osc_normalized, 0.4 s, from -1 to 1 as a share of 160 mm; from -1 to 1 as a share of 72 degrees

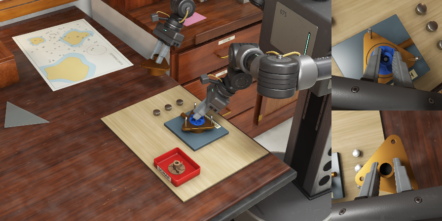R 529 -246 164, 55 12 -83, 20 -98 -1, 23. L 496 11 80, 52 -31 -80, -52 -86 0, 20. Base. Camera 1146 1081 1065, -35 -71 -62, -90 44 1

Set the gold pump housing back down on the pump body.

[0.000, 0.000, 0.000, 0.000, 0.000, 0.000, 1.00, 0.000, 0.001, -0.044, 0.000, 0.000, 0.000, 1.00, 0.000, 0.000, 0.000]
